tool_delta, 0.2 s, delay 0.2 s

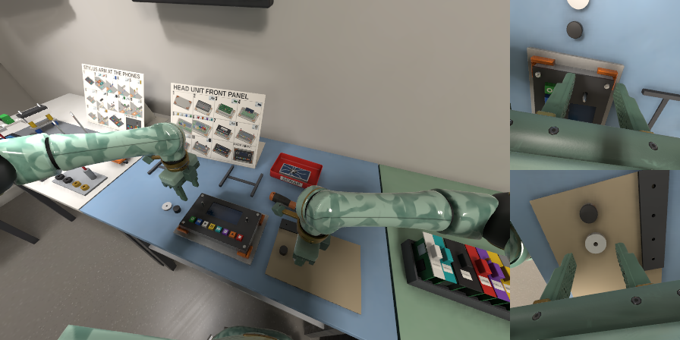R 126 509 185, 0 100 -1, 36 1 93, 52. L -215 479 367, 1 100 1, 39 -1 92, 51. Base. Camera 573, 0 72 69, 100 0 0

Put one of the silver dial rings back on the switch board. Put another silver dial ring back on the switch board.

R500500500 L587457515501501498501 B500500500
